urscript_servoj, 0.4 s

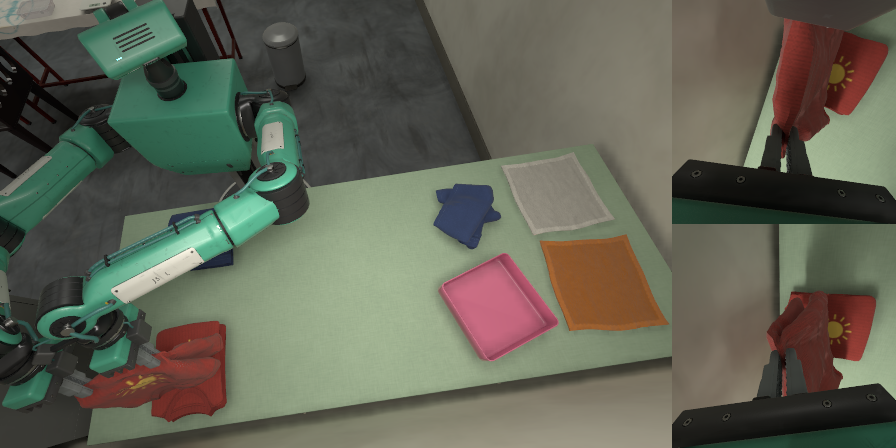R joints 102 20 -76 68 -98 92 121, 761 -103 308, 35 11 -93, -89 -26 -37, 6. L joints 115 12 -96 71 92 -91 -16, 714 27 311, 36 11 -93, -89 -26 -37, 7. Torso joints 479. Base. Camera 730 437 947, -41 -4 -91, 5 100 -6
servoj([1.7798, 0.3561, -1.3273, 1.1901, -1.7071, 1.6096, 2.1102]) # right
rq_move(241) # right
servoj([2.0043, 0.2149, -1.6757, 1.2437, 1.6058, -1.5904, -0.2855]) # left
rq_move(239) # left
set_torso([0.479])
set_base([0.000, 0.000, 0.0000])

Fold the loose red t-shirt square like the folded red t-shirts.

servoj([1.7806, 0.3556, -1.3276, 1.1883, -1.7070, 1.6105, 2.1081]) # right
rq_move(243) # right
servoj([2.0027, 0.2148, -1.6733, 1.2414, 1.6081, -1.5897, -0.2857]) # left
rq_move(243) # left
set_base([-0.020, 0.092, 0.0246])
